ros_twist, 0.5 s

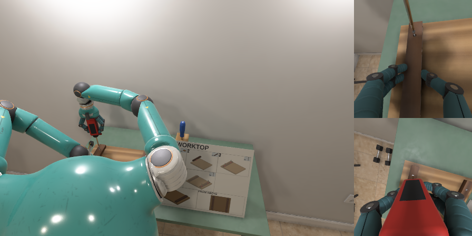R 536 54 181, 4 -1 -100, -3 -100 1, 35, tips 0 -26 145, 12 26 146, -12 27 146. L 450 82 40, 56 0 -83, -31 -92 -22, 28, tips 0 23 145, 12 -20 147, -12 -24 146. Base. Camera -359 -167 886, 78 -18 -60, -20 -98 3

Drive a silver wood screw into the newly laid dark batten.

right_twist: {linear: {x: -0.001, y: 0.000, z: -0.012}, angular: {x: 0.00, y: 0.00, z: 0.00}}
right_gripper: {position: 0.020}
right_thumb: {thumb_x: 0.000, thumb_y: 0.000, thumb_z: 0.000}
right_index: {index_x: 0.000, index_y: 0.000, index_z: 0.000}
right_middle: {middle_x: 0.000, middle_y: 0.000, middle_z: 0.000}
left_twist: {linear: {x: 0.002, y: -0.002, z: -0.002}, angular: {x: 0.00, y: 0.00, z: 0.00}}
left_gripper: {position: 0.013}
left_thumb: {thumb_x: 0.000, thumb_y: 0.000, thumb_z: 0.000}
left_index: {index_x: 0.000, index_y: 0.000, index_z: 0.000}
left_middle: {middle_x: 0.000, middle_y: 0.000, middle_z: 0.000}
cmd_vel: {linear: {x: 0.000, y: 0.000}, angular: {z: 0.000}}
